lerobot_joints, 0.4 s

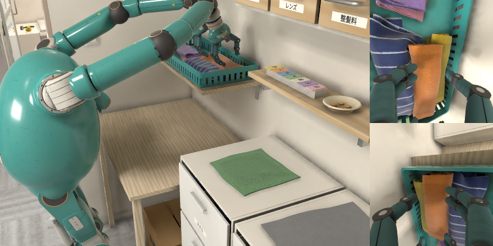R joints 114 38 -77 51 92 -82 -142, 668 -101 432, 44 7 -89, -90 1 -44, 55, tips 0 -37 146, 12 36 147, -12 36 147. L joints 125 27 -105 39 -65 75 36, 670 56 429, 43 0 -90, 90 0 43, 56, tips 0 37 146, 12 -36 147, -12 -36 147. Torso joints 485. Base. Camera -68 -1414 868, 34 83 -43, 92 -39 -3
{"right_j1.pos": 114.0, "right_j2.pos": 37.5, "right_j3.pos": -76.5, "right_j4.pos": 50.7, "right_j5.pos": 91.6, "right_j6.pos": -81.5, "right_j7.pos": -141.5, "right_grip.pos": 44, "right_thumb_x.pos": 0.0, "right_thumb_y.pos": -36.8, "right_thumb_z.pos": 145.8, "right_index_x.pos": 11.5, "right_index_y.pos": 35.6, "right_index_z.pos": 147.0, "right_middle_x.pos": -11.5, "right_middle_y.pos": 35.6, "right_middle_z.pos": 146.9, "left_j1.pos": 125.0, "left_j2.pos": 26.8, "left_j3.pos": -104.7, "left_j4.pos": 39.5, "left_j5.pos": -65.1, "left_j6.pos": 74.6, "left_j7.pos": 36.0, "left_grip.pos": 44, "left_thumb_x.pos": 0.0, "left_thumb_y.pos": 37.2, "left_thumb_z.pos": 145.5, "left_index_x.pos": 11.5, "left_index_y.pos": -35.8, "left_index_z.pos": 146.9, "left_middle_x.pos": -11.5, "left_middle_y.pos": -35.8, "left_middle_z.pos": 146.6, "t1.pos": 485.0, "forward.pos": 0.0, "left.pos": 0.0, "turn_left.pos": 0.0}

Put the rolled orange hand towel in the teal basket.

{"right_j1.pos": 115.5, "right_j2.pos": 38.8, "right_j3.pos": -76.0, "right_j4.pos": 52.8, "right_j5.pos": 90.5, "right_j6.pos": -82.0, "right_j7.pos": -140.3, "right_grip.pos": 45, "right_thumb_x.pos": 0.0, "right_thumb_y.pos": -37.4, "right_thumb_z.pos": 145.8, "right_index_x.pos": 11.5, "right_index_y.pos": 35.6, "right_index_z.pos": 147.0, "right_middle_x.pos": -11.5, "right_middle_y.pos": 36.3, "right_middle_z.pos": 147.0, "left_j1.pos": 127.2, "left_j2.pos": 28.3, "left_j3.pos": -104.6, "left_j4.pos": 41.7, "left_j5.pos": -65.7, "left_j6.pos": 74.6, "left_j7.pos": 37.2, "left_grip.pos": 45, "left_thumb_x.pos": 0.0, "left_thumb_y.pos": 37.9, "left_thumb_z.pos": 145.6, "left_index_x.pos": 11.5, "left_index_y.pos": -36.2, "left_index_z.pos": 146.9, "left_middle_x.pos": -11.5, "left_middle_y.pos": -36.4, "left_middle_z.pos": 146.6, "t1.pos": 485.0, "forward.pos": -0.2, "left.pos": -0.1, "turn_left.pos": 0.0}
